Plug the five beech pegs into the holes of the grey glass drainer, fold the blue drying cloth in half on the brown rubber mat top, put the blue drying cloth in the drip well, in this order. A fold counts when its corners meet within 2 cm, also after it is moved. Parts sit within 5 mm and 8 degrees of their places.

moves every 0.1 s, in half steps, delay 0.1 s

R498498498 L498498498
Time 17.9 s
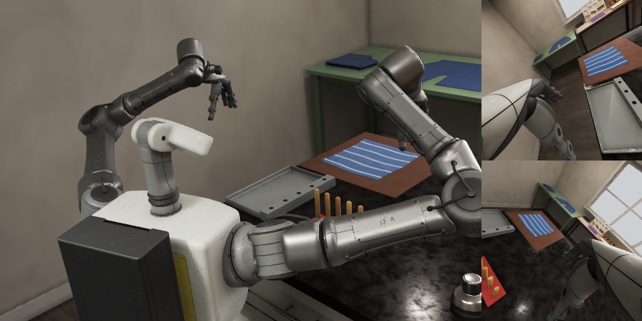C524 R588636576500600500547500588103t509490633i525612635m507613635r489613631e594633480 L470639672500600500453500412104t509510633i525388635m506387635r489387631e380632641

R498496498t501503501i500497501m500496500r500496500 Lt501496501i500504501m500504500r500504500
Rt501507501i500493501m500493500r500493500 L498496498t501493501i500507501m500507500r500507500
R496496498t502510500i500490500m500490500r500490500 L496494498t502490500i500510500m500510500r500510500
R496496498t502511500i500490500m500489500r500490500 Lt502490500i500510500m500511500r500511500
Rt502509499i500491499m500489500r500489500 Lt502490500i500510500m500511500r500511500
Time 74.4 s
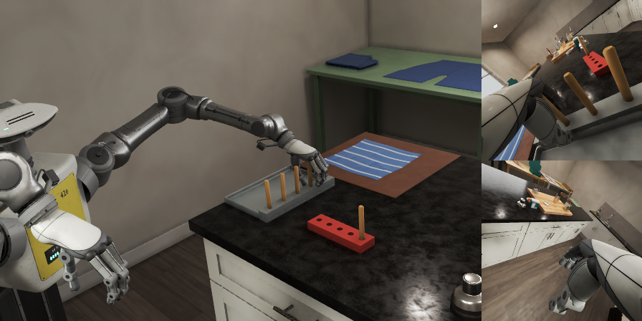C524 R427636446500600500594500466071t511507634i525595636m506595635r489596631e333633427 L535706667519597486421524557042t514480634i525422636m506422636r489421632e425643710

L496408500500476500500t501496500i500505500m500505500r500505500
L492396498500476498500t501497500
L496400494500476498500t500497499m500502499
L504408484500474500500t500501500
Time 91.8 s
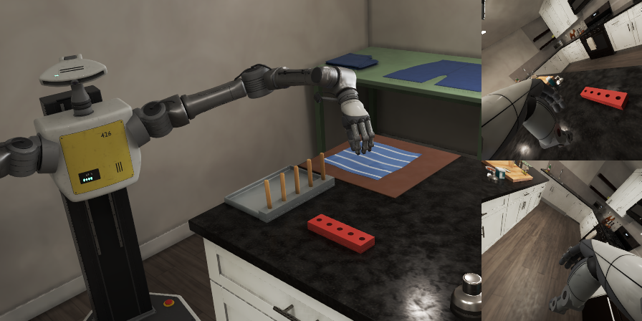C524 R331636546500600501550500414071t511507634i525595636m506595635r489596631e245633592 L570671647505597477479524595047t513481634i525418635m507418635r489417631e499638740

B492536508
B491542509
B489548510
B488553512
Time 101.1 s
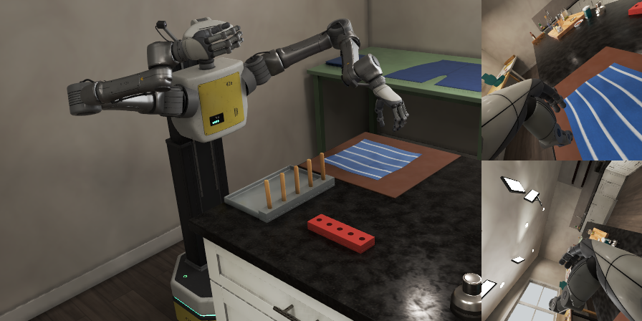C524 R483573657591478535536500407071t511507634i525595636m506595635r489596631e356624691 L615693740500600500436500577047t513481634i525418635m507418635r489417631e589627848

R517548562415484557500
R519570556437480561500
R511580540449482563500
R498582522457488563500
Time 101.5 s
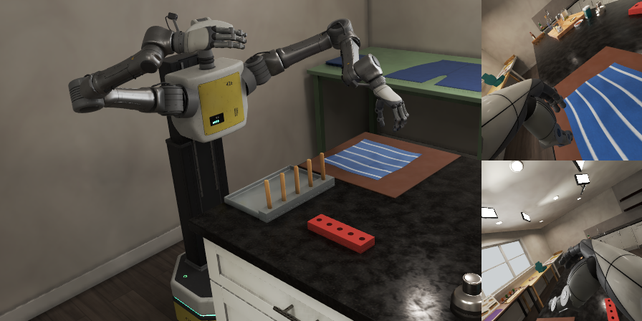C524 R486588668582541540554467423071t511507634i525595636m506595635r489595631e359621691 L615693740500600501436499577047t513481634i525418635m507418635r489417631e589627848

R484576504461494561500
R474566492465498559500
R466554483469502555500e532488487
R462544477473504550500
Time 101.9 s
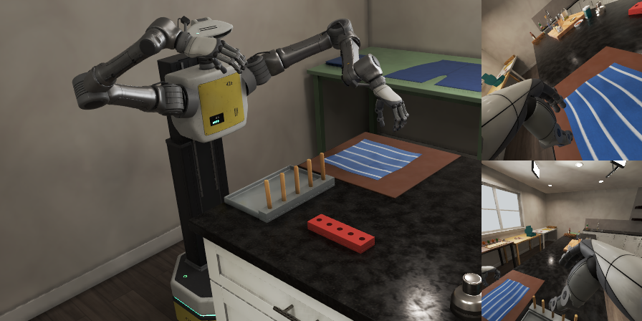C524 R481606667553581526570475433071t511507634i525595636m506595635r489595631e364617689 L615693740500600500436500577047t513481634i525418635m507418635r489417631e589627848

R458536473477506546500
R456526473481508542500
R458518477485510538500
R460510481489512532500 L498498502
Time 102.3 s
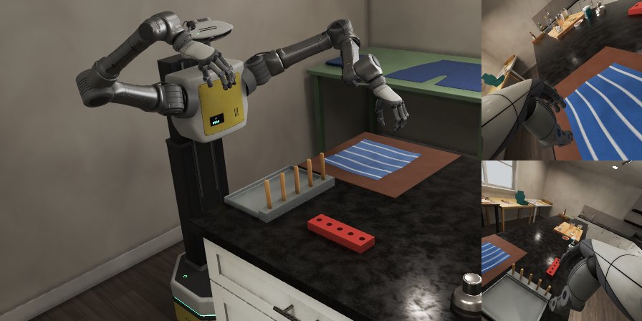C524 R470614660524597510573489432071t511507634i525595636m506595635r489595631e368615688 L615693740500600500436500577047t513481634i525418635m507418635r489417631e589627848

R464504485490510528500
R470502487490508524500
R476500490492506518500e516496494
R482500494496506512500
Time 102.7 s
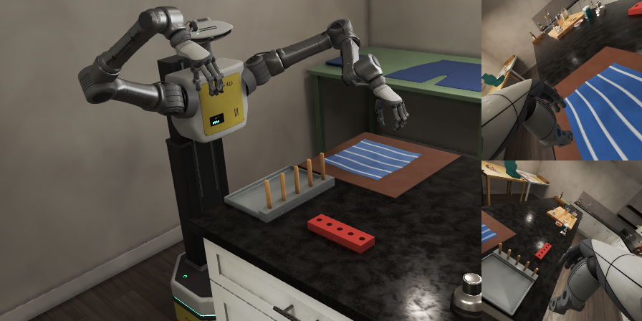C524 R462615655505600502569498428071t511507634i525595636m506595635r489595631e370612688 L615693740500600500436500577047t513481634i525418635m507418635r489417631e589627848

R488500498498504508500
R494498500
hold
hold
hold
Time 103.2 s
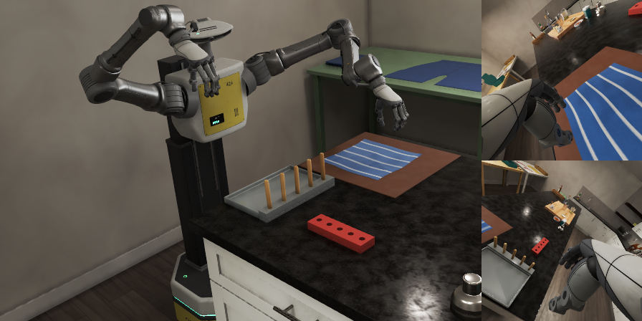C524 R460616654500600501567500426071t511507634i525595636m506595635r489595631e372612688 L615693740500600500436500577047t513481634i525418635m507418635r489417631e589627848

R518512512 L500498502498500500500t499503500i500496500m500496500r500496500
R540526523 Lt499507500i500492500m500492500r500493500
R561540531 Lt498510500i500490500m500490500r500490500
R573548537500502500500 Lt499509500i500491500m500491500r500491500
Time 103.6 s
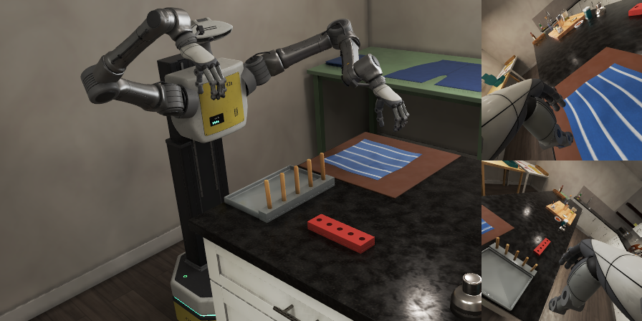C524 R466620657500600500567500426071t511507634i525595636m506595635r489595631e373612687 L615693740500600500436500577057t513485634i525412635m507412635r489412631e589627848

R579552541
R579552541 L498498502
R579552541
R579552541
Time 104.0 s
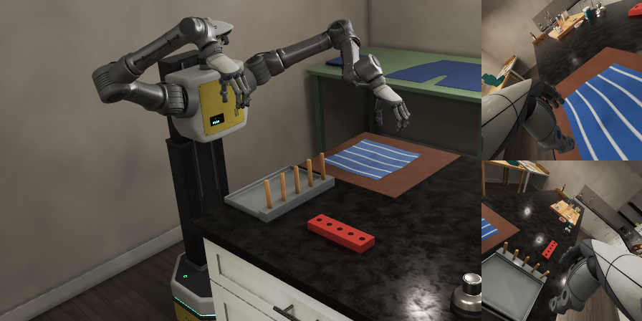C524 R483631665499600500566501425071t511507634i525595636m506595635r489595631e383611683 L615693740500600500436500577071t512492634i525405635m507405635r489405631e589627848

R577552541e568496485
R577554541e572496489
R577552539500502500500
R579552539
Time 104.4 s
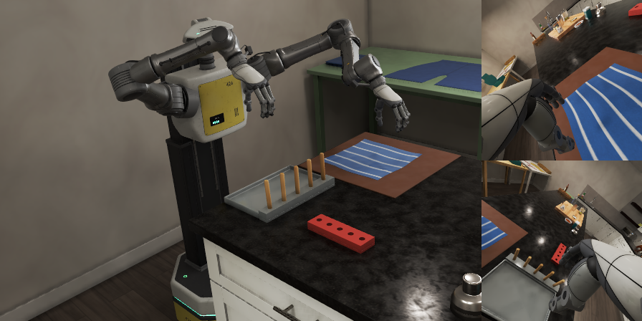C524 R501643673499600501566501425071t511507634i525595636m506595635r489595631e397610679 L615693740500600500436500577071t512492634i525405635m507405635r489405631e589627848

R579554539
R577554539498500498500
R577552539
R577552539
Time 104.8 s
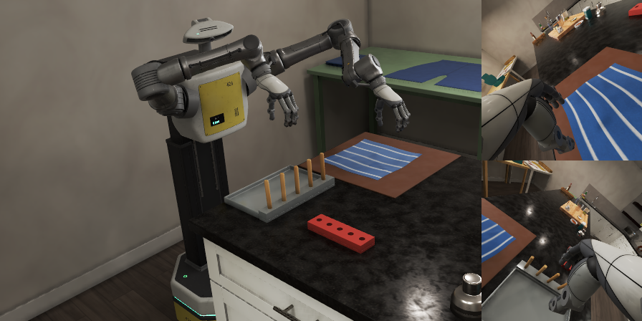C524 R519655681499600500566501425071t511507634i525595636m506595635r489595631e415612678 L615693740500600500436500577071t512492634i525405635m507405635r489405631e589627848

R577552539500502498500
R577552539e590514512
R577552539e592516518
R577552539
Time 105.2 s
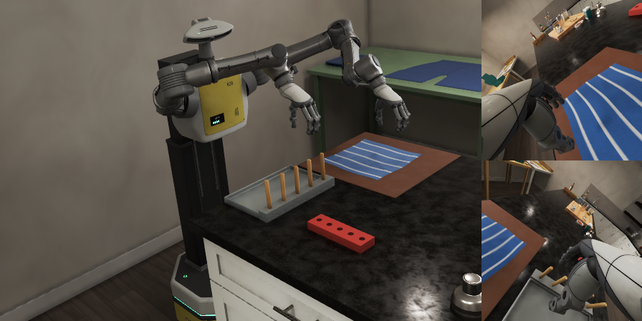C524 R536667689499600500565501424071t511507634i525595636m506595635r489595631e434614679 L616693740500600500436500577071t512492634i525405635m507405635r489405631e589627848

R577554539
R577552539
R577552537500502498500
R575552537
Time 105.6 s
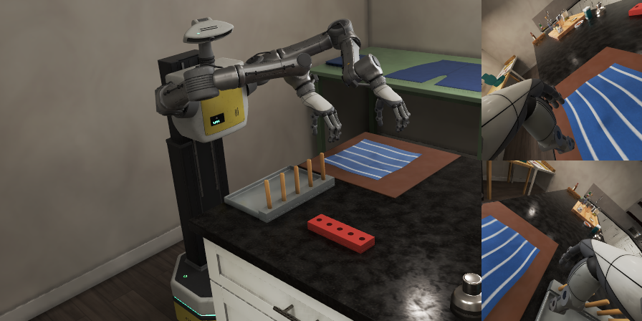C524 R554679697499600500565501424071t511507634i525595636m506595635r489595631e453619684 L616693740500600500436500577071t512492634i525405635m507405635r489405631e589627848

R575552537
R573548535
R556538527
R538528519
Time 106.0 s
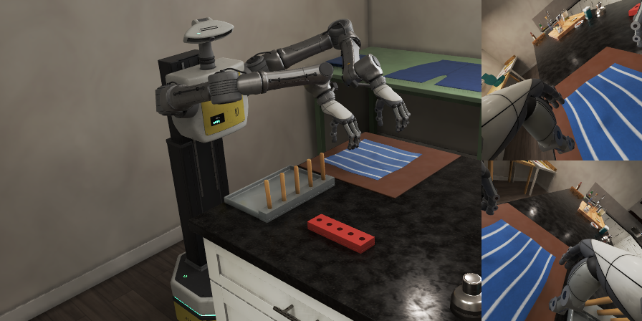C524 R571691705499600501564501423071t511507634i525595636m506595635r489595631e471627693 L616693740500600500436500577071t512492634i525405635m507405635r489405631e589627848

R518514510
hold
hold
hold
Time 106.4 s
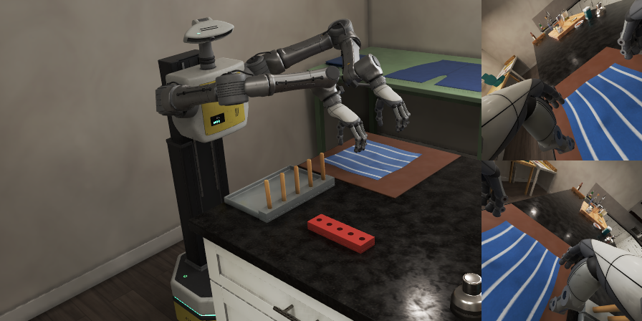C524 R575694707499600500564501424071t511507634i525595636m506595635r489595631e476630696 L615693740500600500436500577071t512492634i525405635m507405635r489405631e589627848

hold
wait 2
R496496498
L494496498
hold
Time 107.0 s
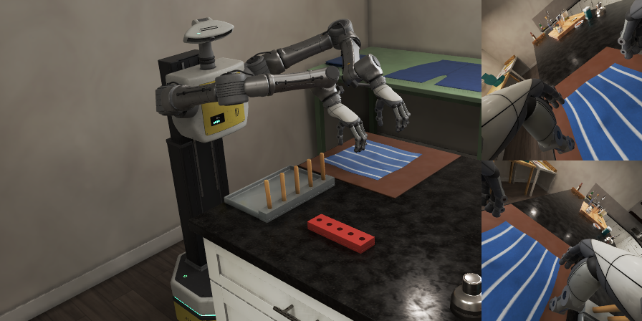C524 R575694707500600500564500424071t511507634i525595636m506595635r489595631e476630696 L616693740500600500436500577071t512492634i525405635m507405635r489405631e589627848

R496498500
hold
hold
R498520500498500500500 L496520502500500498500
R498544500498500498500 L496544504498498498500
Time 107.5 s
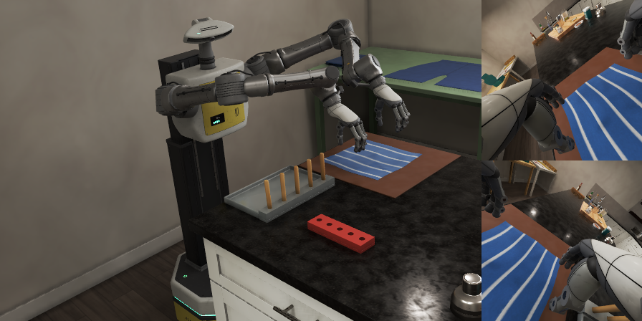C524 R575694706500600500564500424071t511507634i525595636m506595635r489595631e476630696 L615693740500600500436500577071t512492634i525405635m507405635r489405631e589627848

R502562502498500498500 L500566504498498498500
R502570502498498498500 L500572504498498498500
R500558502498498498500 L498558504e508530492
R498540502498500498500 L496540502498500498500e506522492
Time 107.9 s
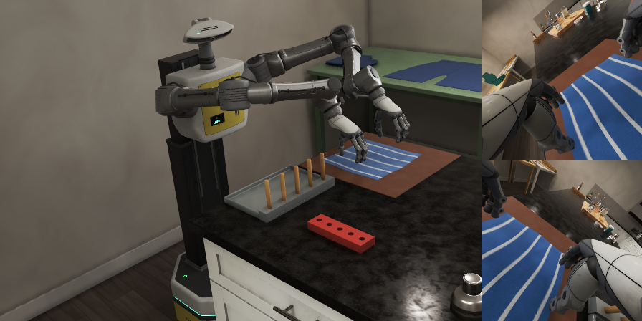C524 R575706706501600499565499424071t511507634i525595636m506595635r489595631e478636696 L615706741501600499435502576071t512493634i525405635m507405635r489405631e591634848

R494528502 L496526500e504516492
R494522502 L496522502
R496512500 L498514500
L498504500
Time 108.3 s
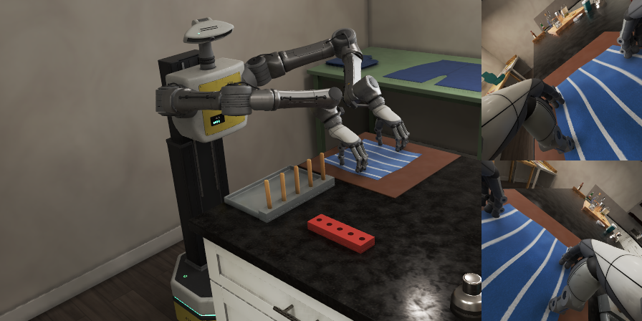C524 R575713707501600498565497424071t511507634i525595636m506595635r489595631e479640696 L615713741502600498435503576071t512492634i525405635m507405635r489405631e592637847

hold
hold
R500506498t500501500i500499500m500498500r500498500 L500506498t500498500i500503500m500502500r500502500
R502506496t501504500i500496500m500496500r500495500 L500506496t500496500m500501500r500505500
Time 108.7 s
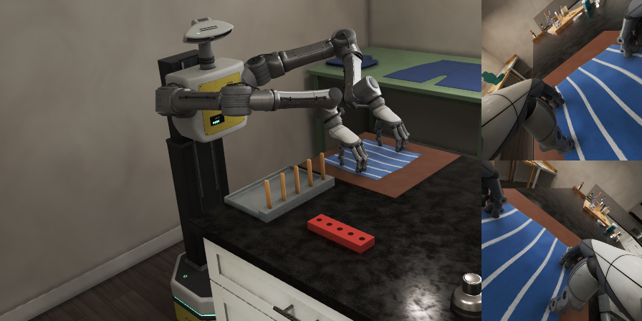C524 R575713707501600498565498424071t511507634i525595636m506595635r489595631e479640696 L615713741501600498435502576071t512493634i525405635m507405635r489405631e592637847

R502506494m500495500 L502506496t501491500i499505500m500502500r500506500
R502506494t501505500i500496500m500495500r500495500 L502506494t501486500i499506501m500503500r500505500
R502506494t500501500i500496500m500495500r500496500 L504506494t501484500i499506500
R504506492t500504500i500499500m500499500r500496500 L504506494t501484500r500502500
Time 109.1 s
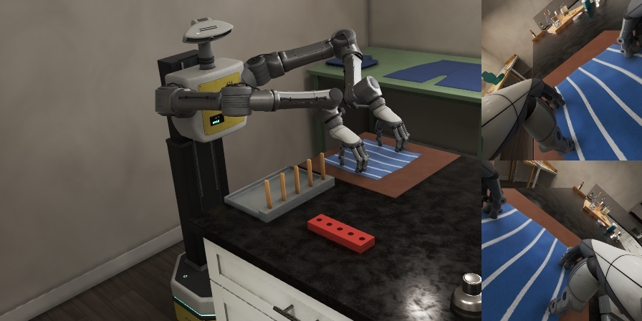C524 R576714706501600498565498424070t511504634i525591636m506592635r489590631e479641696 L616714740501600498435502576069t511494634i525410635m506407635r489410631e592637846

R504506492t501510501i500498500m500499500r500497500 L506506494t501484500i500503500m500502500r500502500
R504506494t501516501i500496500m500498500 L506506492t501484499i500502500m500502500r500502500
R504506492t501517500 L506506492t501484499i500502500m500502500r500502500
R504506490t501517500i500496500r500499500 L506506492t501484499i500502500m500502500r500502500
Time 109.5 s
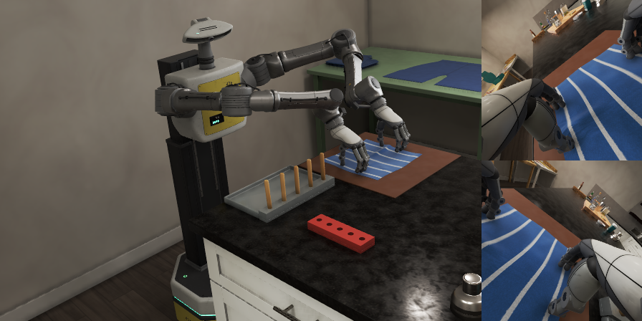C524 R577714705501600498565498424068t511503634i525587636m506589635r489586631e480641697 L617713740501600499435502576062t512491634i524415635m506411635r489413631e592638845

R504506490t501516500m500499500r500498500 L504506492t501484499i500503500m500503500r500503500
R504506492t501516499i500496499m500497499r500496500 L504506492t501484499i500503500r500503500
R504506492t501515499i500496499r500496500 L506506492t501484499i500503500m500502500r500503500
R504506490t501515499m500497500 L506506492t501484499i500503500m500502500r500503500
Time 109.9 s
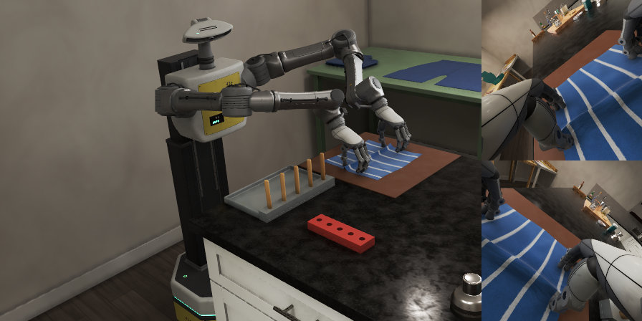C524 R578714704501600498565498424060t512508634i525583635m506586635r489584631e480642697 L617713738501600499435502576055t512487634i524418635m506414635r489416631e592638844

R506506490t501515499i500497500m500497500r500497500 L506506492t501485499i500503500m500502500r500503500
R506506490t501515499i500497500m500496500r500497500 Lt501485499m500502500r500503500
R504506490t501515499i500497500r500497500 L504506494t501485498i500503499m500503500r500503500
R504506490t501515499i500497500m500497500r500497500 L506506492t501484498
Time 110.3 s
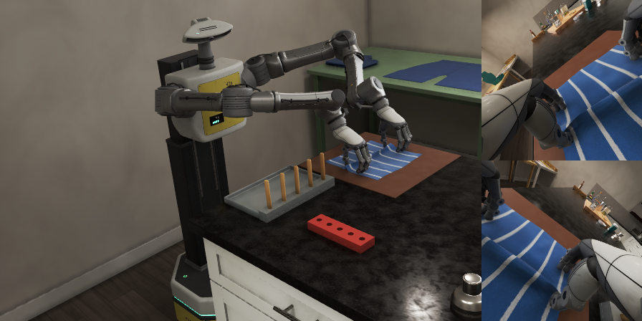C524 R578714703500600499565499424051t512513634i525579635m506582634r489580631e480642697 L618713737501600499435502576049t513484634i524422635m506417635r489419631e592638843

R504506490t501515499i500497500m500497500r500497500 L506508492t501485498i500503499m500503500r500503500
R504506490t501515499r500497500 L504506494t501487498
R504506490t501515499i500498500m500497500r500497500 L504506494t501487498i500502500m500502500r500502500
R506508490t501511499i500499500r500497500 L506506492t501489498i500502500r500502500
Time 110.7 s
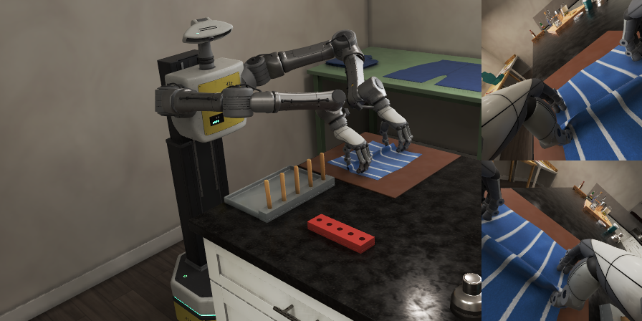C524 R579714703501600499565499424044t513516634i525575635m506578634r489576631e481643697 L619713736501600498435502576039t514477633i524425634m506420635r489423631e592638842

R504508490t501513498i500498499m500498500r500497500 L506506492t501489499i500502500m500502500
R504508490t501511499i500499500 L504506494t500490499i500502500m500502500r500502500
R504508490t501514498i500498500m500498500 L504506494t500490499i500502500m500502500r500502500
R504506490t501510499i500500501m500499500r500499500 L506506492t501489498i500502500m500502500r500502500
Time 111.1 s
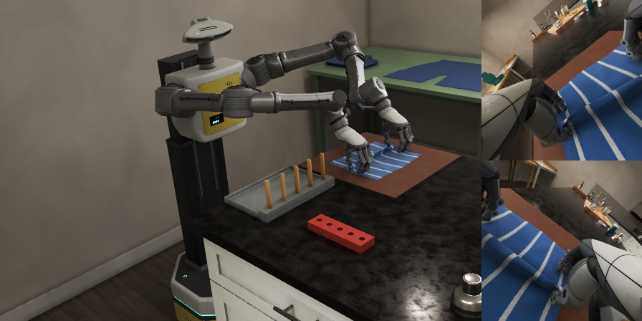C524 R580714702501600499565499424040t513518634i525573634m506576634r489573631e481643698 L620713735501600498435502576034t514475634i524427634m506422635r489425631e592638841

R506506490t501514499i500498500m500498500r500499500 L506506492t501488498i500502500m500502500r500502500
R504504490t501513498i500497499m500498500r500498500 L506504494t501488498i500502500r500502500
R502504494t501514498 L502502496t501488498m500502500
R500502496t501513498i500497500m500498500r500498500 L500500498t500491499i500502500m500502500r500502500
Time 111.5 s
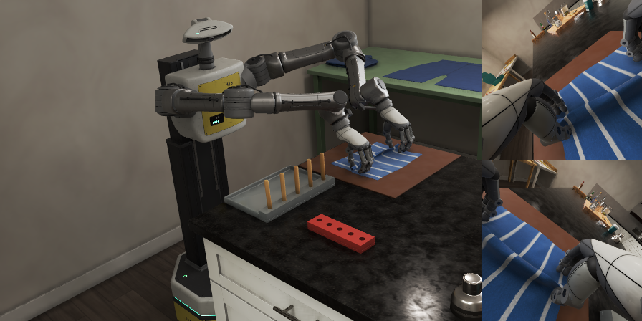C524 R581714700501600499565498424034t514522634i525571634m506574634r489572631e481643698 L621714734501600498435502576027t515470633i524430634m506425635r489427631e592639840

R498500498t501510499i500498500m500498500r500498500 Lt500492499i500502500m500502500r500502500
R498498498t499496501i500502501m500499501r500497500 L498498500t500495499i500503500m500502500r500503500
Ri500499501m500497501r500495500 Lt500495499i500503500m500503500r500503500
Rm500497501r500495500 Lt500495499r500503500
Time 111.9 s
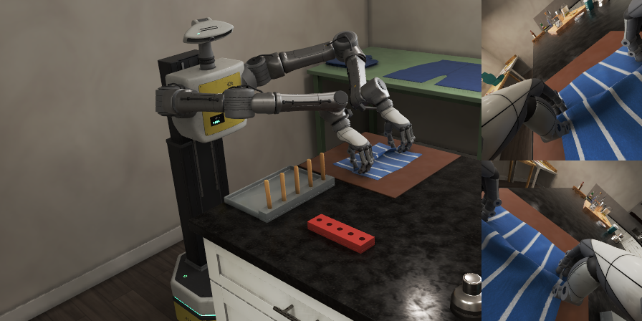C524 R581714700501600498565498424024t515530633i524569634m506572635r489569631e481643698 L621714734502600498435503576018t516463632i524432634m506427635r489430631e592639840

Ri500497501m500495500r500495500 Lt499496500i500503500m500503500
Ri500496500m500495500r500495500 Lt499496499r500502500
Ri500495500m500495500r500495500 Lt499496499i500503499m500503499r499502500
Ri500494500m500495500r500495500 Lt500496499i500504499m500503500r499503500
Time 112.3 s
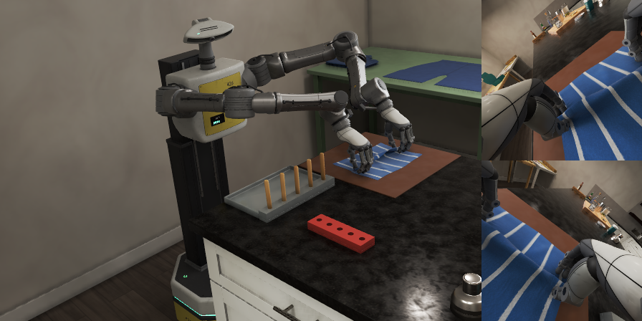C524 R582713700501600498565498424023t515527633i525567636m506567635r489563631e481643698 L621714734502600498435503576012t517460632i524434635m506430635r489433631e592639840

Ri500495500m500495500r500495500 Lt499496499
Ri500494500m500494500r500495500 Lt499496499m500502500
Ri500494500m500494500r500495500 Lt500496499i499504499r500501500
Ri500494500m500494500r500495500 Lt500496499m500502499
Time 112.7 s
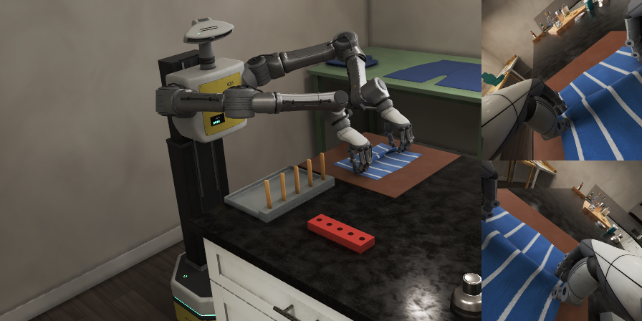C524 R582713700501600498565497424018t515526634i525561636m506561636r489557632e481643698 L621714734502600498435503576010t517459632i525435634m506432635r488436631e592639840

Ri500493499m500493499 Lt500496499m500502500r500501500
Rt500504500i500496499m500498499 Lt499497500
Rt501509499i499496498m500497498 Lt499497499i500502500r500501500
Rt501514498i499495498m500497498 Lt499497499m500502500r500502500
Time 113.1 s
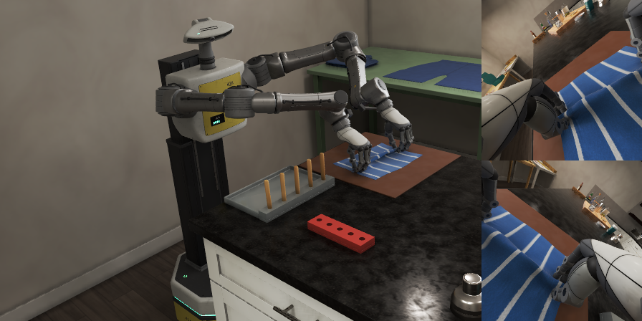C524 R582713700501600497565497424014t514524634i525554635m506556636r489552632e481643698 L621714734502600498435503576005t518457632i524438634m506434634r488437631e592639840

Rt501515498i499494498m500496499 L498498500t500496499i500503500
Rt501511498m500497499 Lt500496499i500503499
Rt500509498i499495498m500497499 Lt500496499m500502499r500501500
Rt501509498m500496499 Lt500496499i500503499r500501500
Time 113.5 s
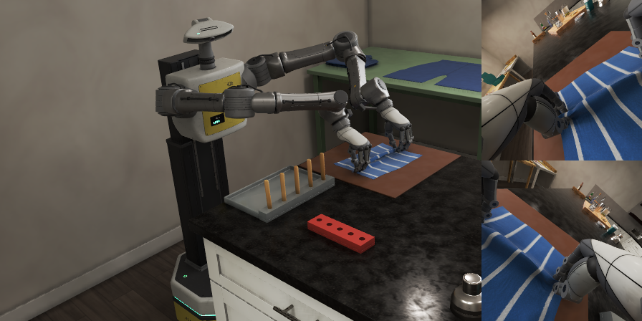C524 R581713700501600498565498424001t516534633i524550634m506553634r489552631e481643698 L621714734502600498435503576003t518456632i524439634m506435634r488439631e592639840

Rt501509497 Lt500496499
R498498500t501509498 L496494500t500497499m500501500
R498482500t501509498 L496478500t499497499r500501500
R498462500502500500500t500508498 L496460500502500502500t499498499
R498450500t500508498 L496450500t499498499
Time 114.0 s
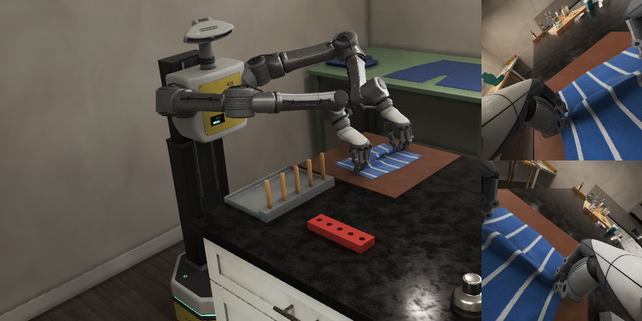C524 R582712700501600498565498424000t516535634i525549634m506552635r489552632e481642698 L621712734502600498435503576002t518456632i525439634m506436634r488440631e592638841

R496454502t500508498i499497499 L494452498t499498499
R496470502t500507498 L496472500t499498499
Rt500507498 L498490500t499498500i500502500
R498498500500500502500t500508498m500497499 Lt499498500
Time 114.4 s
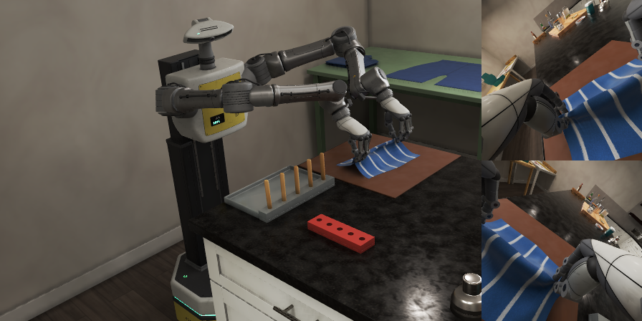C524 R582704700501600499565498424000t516535634i525550634m506552635r489552632e480638698 L621703734501600498435502576002t518456632i524439634m506436634r488440631e591633841

R498500500t500508498
Rt500508498 Lt500497499m500501500r500501500
Rt500508498 Lt500497499i499503499
Rt501508498 Lt500497499
Rt501508498 Lt500497499
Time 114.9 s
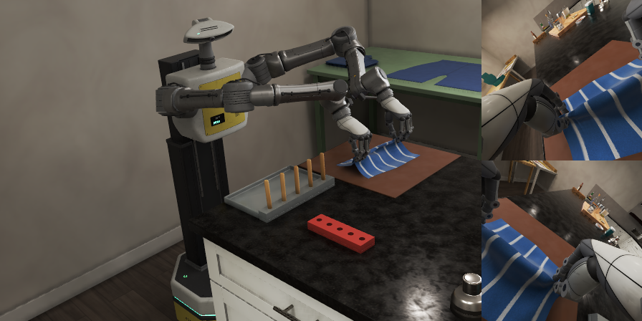C524 R582704700500600499565499424000t516535634i525549634m507551635r489552632e481638698 L621704734501600499435502576002t518456633i524439635m506437634r488441631e591633841

Rt501508498 L496496500t500497499m500501500
R498486500t501508498 L496486500t500497499e498490490
R498472500t501508498 L496472500t500497499
R496464502t501508498 L496462500t500497499r500501500
R496462502t501508498 L496462500t500497499
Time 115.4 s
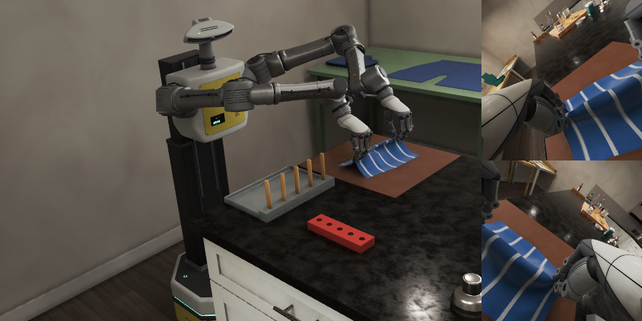C524 R582701700500600499565499424000t516535634i525549634m507551635r489552632e480636699 L621701734501600499435502576002t518456633i524439635m506437635r488441631e591631841

R498464502t501508498 L496464500t500496499m500501500
R498470502t501508498 L496468500t500496499
R496482502t501508498 L496482500t500496499
R496492500t501508498 Lt500496499
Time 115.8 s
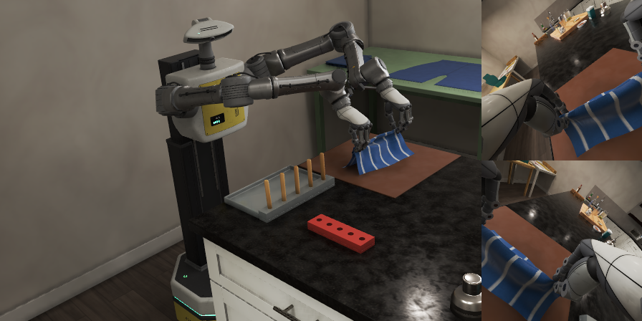C524 R582694700500600499565499424000t516535634i525549634m507551635r489552632e480633699 L621694734501600498435502576002t518456633i524439635m506437635r488442631e590628842

Rt501508498 Lt500496499
Rt501508498 Lt500496499m500502499
Rt501508498 L496496500t500496499
Rt501508498 Lt500496499i500504499
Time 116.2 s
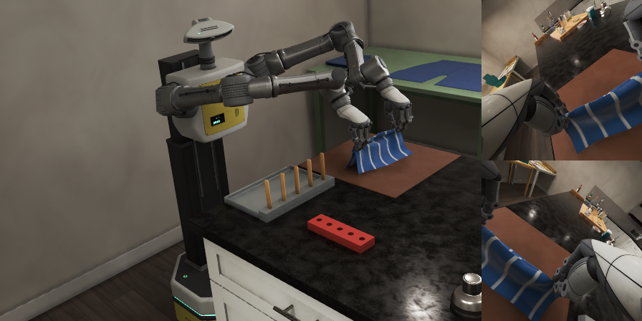C524 R582693700500600499565499424000t516535634i525549634m507551635r489552632e480632699 L621693734501600499435502576002t518456633i524439635m506437635r488442631e590628842

Rt501508498 Lt500496499
Rt501508498 Lt500496499r500501500
Rt501508498 Lt500496499
Rt501508498 Lt500495499
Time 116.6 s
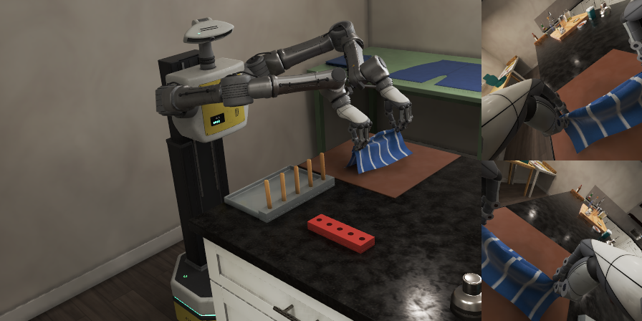C524 R582693700500600499565499424000t516535634i525549634m507551635r489552632e480632699 L621693733501600499435502576002t518456633i525440635m506437635r488443631e590628842

Rt501508498 Lt500495499m500502500
Rt501508498 Li499504499
R504486494498500496500t501508498 L504488494498500498500t500495498m500503499r500501500
R514470482496498494500t501508498 L514470484494498494500t500495498i499505499m500503499
R525454470492498492500t501508498 L524452472490498490500t500494498
R533442459486498488500t501508498 L531438461488498488500t500494498
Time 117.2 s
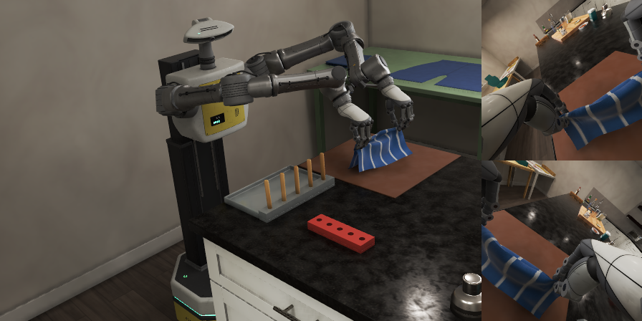C524 R584690698502600497565496424000t516535634i525549634m507551635r489552632e480632700 L623690732502600497435504576001t517456634i525440635m506438635r488444631e590628841

R535438459484498484500t501508498 L531438461484496486500t500494498r500501500e498494474
R531442461482496482500t501508498 L527444468482496482500t500494498i499505498
R508472486480498482500t501508498 L506476494480498480500t500494498
R474516522478500480500t501508498 L472520528478498478500t500494498
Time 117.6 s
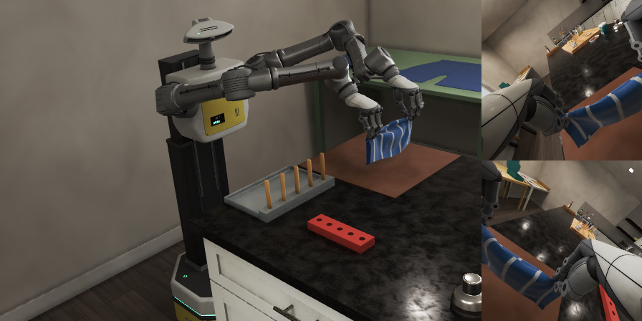C524 R592678689512598486566482427000t516535634i525549634m507552635r489552632e482628703 L630678723513598486434519573001t517457634i525440636m507438635r488445631e589626837

R453542549480500480500t501508498 L451546553482500482500t500494498
R445548559486500486500t501508498 L443548557486502488500t500494498
R443546557494500494500t501508498 L441548557t500494498
R443544555t501508498 L443546555t500494498e497518548
